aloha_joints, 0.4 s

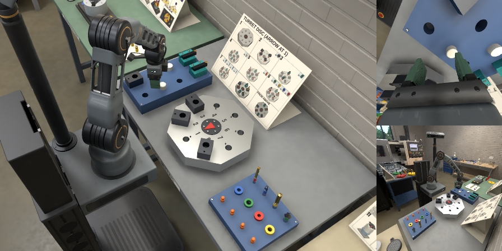R joints -38 17 119 0 44 73, 365 239 136, 0 0 -100, 58 82 0, 64. Torso joints 527. Base. Camera -91 -718 1153, 34 52 -78, 85 -52 2
[-0.664, 0.296, 2.071, -0.001, 0.774, 1.283, 0.68, 0.527, 0.000, 0.000, 0.000]

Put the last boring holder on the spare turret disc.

[-0.806, 0.342, 2.014, -0.001, 0.787, 1.127, 0.68, 0.527, 0.000, 0.000, 0.000]
